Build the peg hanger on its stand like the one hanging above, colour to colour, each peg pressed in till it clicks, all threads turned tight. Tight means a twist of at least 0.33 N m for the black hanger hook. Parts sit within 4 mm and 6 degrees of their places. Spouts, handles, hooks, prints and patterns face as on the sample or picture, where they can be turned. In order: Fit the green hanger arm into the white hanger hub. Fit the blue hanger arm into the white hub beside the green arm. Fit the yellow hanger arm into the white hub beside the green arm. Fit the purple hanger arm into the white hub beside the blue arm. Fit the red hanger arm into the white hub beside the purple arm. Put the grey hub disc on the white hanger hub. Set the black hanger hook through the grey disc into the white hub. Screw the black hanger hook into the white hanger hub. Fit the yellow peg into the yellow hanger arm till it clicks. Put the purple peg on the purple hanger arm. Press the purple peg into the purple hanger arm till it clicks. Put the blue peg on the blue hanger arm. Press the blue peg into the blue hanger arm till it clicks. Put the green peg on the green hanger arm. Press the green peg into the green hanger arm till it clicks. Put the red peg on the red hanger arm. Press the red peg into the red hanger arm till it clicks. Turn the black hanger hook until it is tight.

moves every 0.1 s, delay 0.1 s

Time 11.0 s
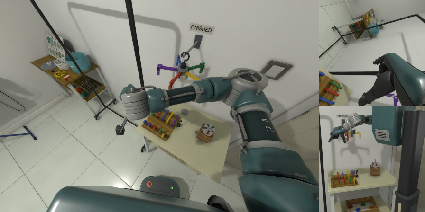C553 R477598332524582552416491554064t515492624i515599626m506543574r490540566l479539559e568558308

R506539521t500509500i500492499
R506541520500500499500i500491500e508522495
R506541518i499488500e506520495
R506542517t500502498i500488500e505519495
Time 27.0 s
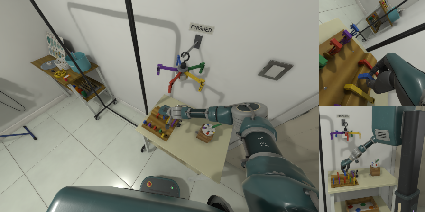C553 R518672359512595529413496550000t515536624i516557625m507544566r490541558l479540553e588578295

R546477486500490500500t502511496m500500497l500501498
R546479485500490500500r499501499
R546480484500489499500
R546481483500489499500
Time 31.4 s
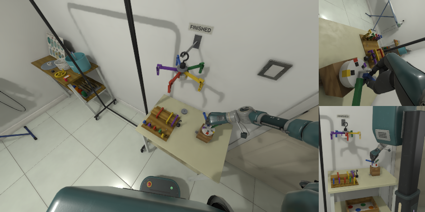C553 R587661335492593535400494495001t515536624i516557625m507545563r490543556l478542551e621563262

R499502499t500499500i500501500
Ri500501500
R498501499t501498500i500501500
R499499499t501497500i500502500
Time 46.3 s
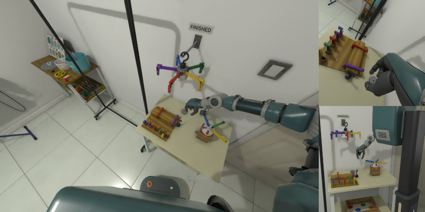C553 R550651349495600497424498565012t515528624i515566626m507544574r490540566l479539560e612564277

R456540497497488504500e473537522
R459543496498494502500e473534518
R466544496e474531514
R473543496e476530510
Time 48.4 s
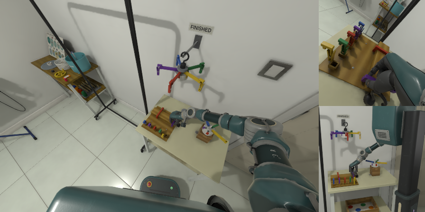C553 R530684348492599493418497556002t515534625i516557626m507544574r490540566l479539560e594590285

Rt501514495i502487494l501500497
Ri502488495m500500497r500500497
R499496499t501514495i502487495m500500497r500500497l501501497
R499489499m500500497
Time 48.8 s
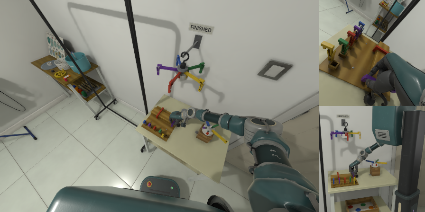C553 R530684348492599493418497556000t515536624i516557625m507544571r490540563l479539557e594589285

R500483499501499499500t501513496m500500497r500500497l500500498
R500481498501497499500m500500497r500501497l500500498
R502480495500492500500e507490499
R505476493500486500500t502513496m500500497r500501497l500501498
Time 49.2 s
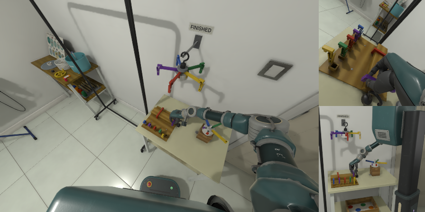C553 R530678347492600494416497554000t515536624i516557625m507544567r490541559l479540554e597585285

R509475490500481500500
R512478488500480500500m500500497r500501498l500501498
R514482488500480500500
R516485489500480500500
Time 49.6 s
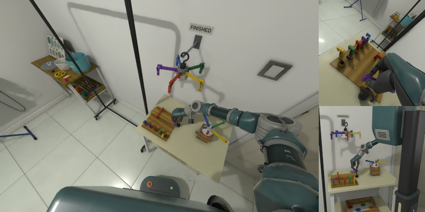C553 R535669343494600492405497531000t515536624i516557625m507544564r490542556l478541552e601582282

R517487489500480500500m500501499r499501499l500501499
R519489489500480500500e503495500
R520489490501480500500
R520489491500480500500
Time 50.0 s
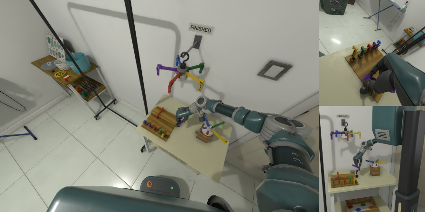C553 R542664339497600492400497504000t515536624i516557625m507545563r490543556l478542551e603580282

R521490491500480500500
R522491491500480500500
R523491492500480500500
R522490493500480500500
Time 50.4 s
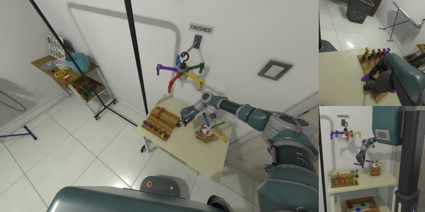C553 R551660336499600492403497476000t515536624i516557625m507545563r489543555l478542550e604579282

R522490493500480500500
R522491493500480500500e497494506
R523491493500480500500e497493507
R522490494500480500500e497492506
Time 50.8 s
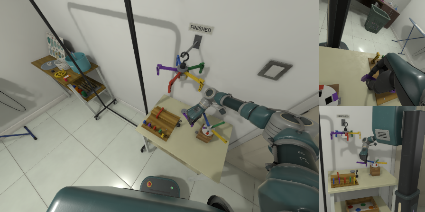C553 R561657333501600493413497450000t515536624i516557625m507545563r489543555l478542550e604576283

R522491494500480500500e497494506
R521491494500480500500
R520491494500480501500
R519491494500480501500
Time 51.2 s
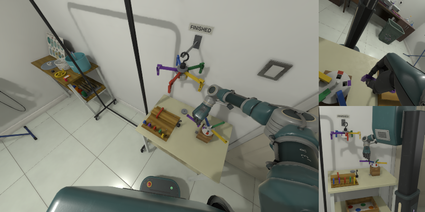C553 R570653331502600494431497428000t515536624i516557625m507545563r489543555l478542550e603574284

R518492495500480500500
R517493495500480500500
R514496495500480500500
R512499495500481500500
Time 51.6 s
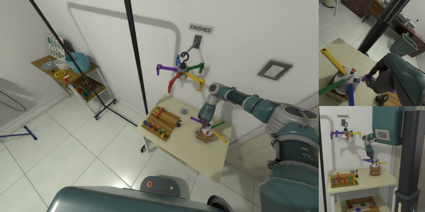C553 R578650330503600494454496412000t515536624i516557625m507545563r489543555l478542550e603572285

R507503496500485500500e496497504
R503505497500490500500
R500505498500495500500
hold
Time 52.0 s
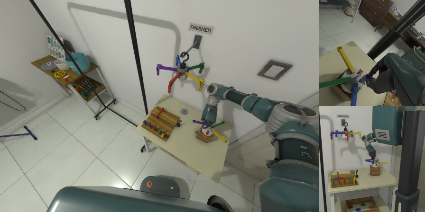C553 R581652329503600495471496404000t515536624i516557625m507545563r489543555l478542550e602571286

hold
hold
R499500499
R498502499501500498500
R496504499501499497500
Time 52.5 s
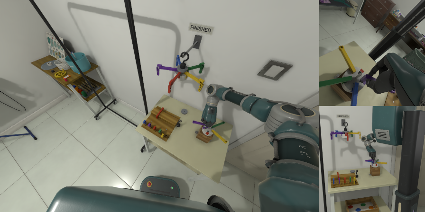C553 R581653329504600495472496404000t515536624i516557625m507545563r489543555l478542550e602572286

R495503499501499497500
R497502499
R498502499
R499503499
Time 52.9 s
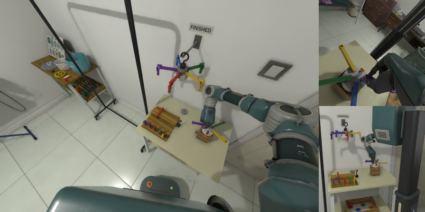C553 R580654329507600496472498404000t515536624i516557625m507545563r489543555l478542550e602572286

R499503499
R499504499
R499505499
R499506499
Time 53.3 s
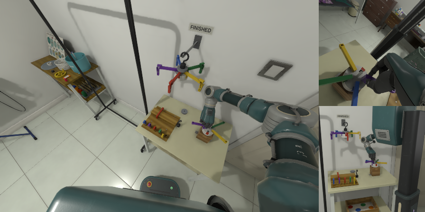C553 R580656329507600496472498404000t515536624i516557625m507545563r489543555l478542550e601573287

R499505498
R499505498
R499505499
R499505499
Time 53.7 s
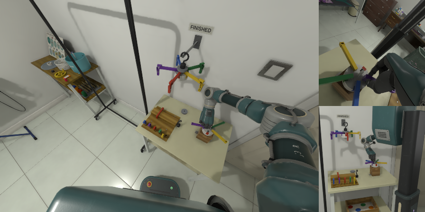C553 R580659328507600496472498404000t515536624i516557625m507545563r489543555l478542550e600575287

R499505499
R499505499
R498505499t501507498i501493498
Rt501500500i500499500
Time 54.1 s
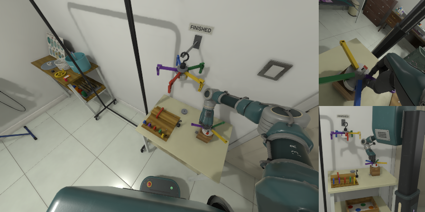C553 R581661329507600496472498404000t515535624i516557625m507545563r489543555l478542550e599576287

Rt500499500i500501500
Rt500498500i500501500
Rt500498500i500502500
R499500499t500498500i500503500
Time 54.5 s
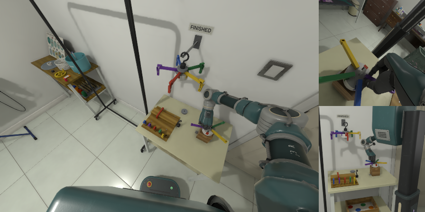C553 R580661329507600496472498404004t515533624i516558626m507545563r489543555l478542550e599576287

Rt500496500i500504500
Rt500496500
Rt500496500i499501500
hold
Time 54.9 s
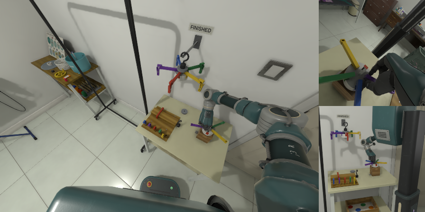C553 R580661329507600496472498404008t515530624i516562626m507545563r489543555l478542550e599576287

Rt500498500
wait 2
R499493499t500497500i500504499m500500502r500499502l500499501
R499486499500501500500t500496500m500499507r500498506l501498505
R497484499500503500500t500499501i500503500m500499505r500499505l501499504
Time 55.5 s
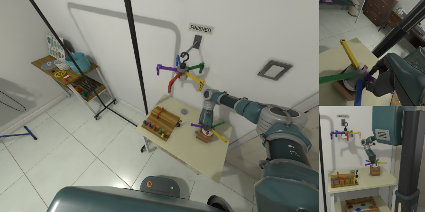C553 R580660329507600496472498404012t515527624i515564625m507545564r490542557l478541551e600575287

R493487498501506501500t500502500m499499507r500499507l501499505
R485490498501511503500m499500505l500499504
R477492498502517505500m499500505l500499504e507498495
R471496497502520506500m500500502r500500502l500500502
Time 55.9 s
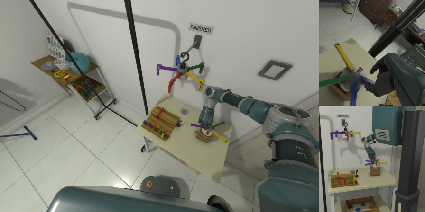C553 R576655328503600497462498408012t515528624i515566625m506543572r490540565l478539558e603574285

R468498498503520506500m500500501l501500501
R465501498504520506500m500500501
R465502500504520505500
R465504501504520505500
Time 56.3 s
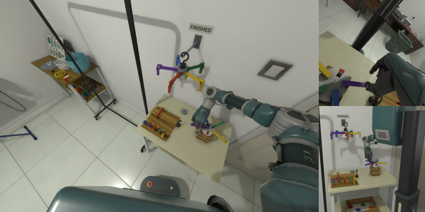C553 R563655328495600501438498422012t515528624i515566625m506543574r490540566l479539559e606575281

R465504503505520505500e505505492
R465505504505520504500e504505493
R466505505505520504500e503506493
R466506507506520504500e502508494
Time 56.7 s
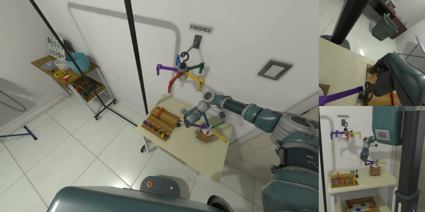C553 R550657330491599509419498442012t515528624i515566625m506543574r490540566l479539559e608578278

R466506509507520504500e501507495
R466507511507520503500e498507499
R466507512506520503500
R467507514506520502500
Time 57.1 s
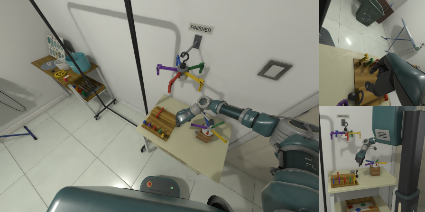C553 R536659335490597520406497467012t515528624i515566625m506543574r490540566l479539559e607580277

R467508516507520501500
R467508518508519501500
R468508519507519500500e484496519
R471508519507518500500
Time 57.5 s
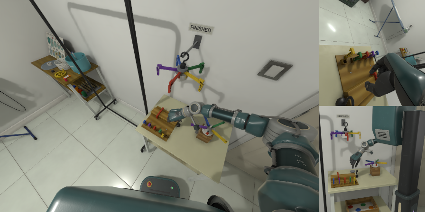C553 R524663342494595531400496493012t515528624i515566625m506543574r490540566l479539559e602581282

R473507518506516500500e481501517
R474508518506516500500e481523505
R472509521506517500500e478544494
R472512525507519499500e471554490
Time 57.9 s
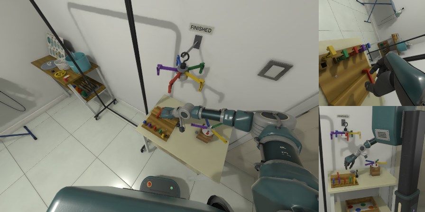C553 R513666350502592538401496515012t515528624i515566625m506543574r490540566l479539559e594588286

R473515529507521498500
R475518529507521497500
R479521526506520497500
R484521520506517497500
